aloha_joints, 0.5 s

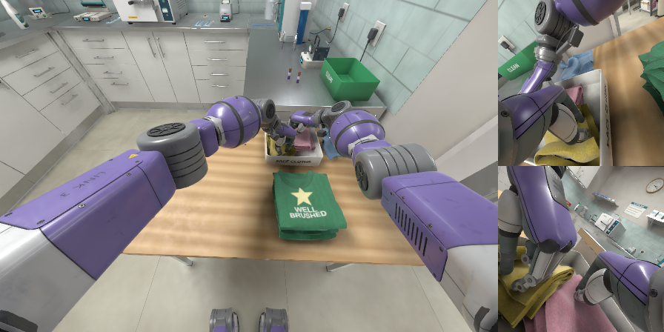R joints 85 13 -16 23 71 -53 -72, 718 -182 834, 20 19 -96, 69 67 28, 0, tips 15 40 125, 16 52 126, 6 44 73, -10 40 65. L joints 96 -7 -85 32 94 -46 -33, 613 -136 835, -3 -1 -100, -45 89 0, 4, tips 15 -33 124, 15 -62 125, 6 -44 73, -10 -40 64. Torso joints 434. Base. Head 0 52. Camera 160 0 1310, 62 0 -78, 0 -100 0
[1.680, -0.125, -1.477, 0.558, 1.649, -0.801, -0.575, 0.05, 0.015, -0.033, 0.124, 0.015, -0.062, 0.125, 0.006, -0.044, 0.073, -0.010, -0.040, 0.064, 1.478, 0.235, -0.279, 0.395, 1.239, -0.930, -1.253, 0.00, 0.015, 0.040, 0.125, 0.016, 0.052, 0.126, 0.006, 0.044, 0.073, -0.010, 0.040, 0.065, 0.434, 0.000, 0.000, 0.000, -0.002, 0.902]

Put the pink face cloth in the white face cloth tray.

[1.669, -0.130, -1.476, 0.548, 1.643, -0.787, -0.584, 0.05, 0.015, -0.033, 0.124, 0.015, -0.062, 0.125, 0.006, -0.044, 0.072, -0.010, -0.040, 0.064, 1.483, 0.233, -0.277, 0.383, 1.241, -0.929, -1.261, 0.01, 0.015, 0.041, 0.124, 0.016, 0.050, 0.126, 0.006, 0.044, 0.073, -0.010, 0.040, 0.065, 0.434, 0.000, 0.000, 0.000, -0.001, 0.902]
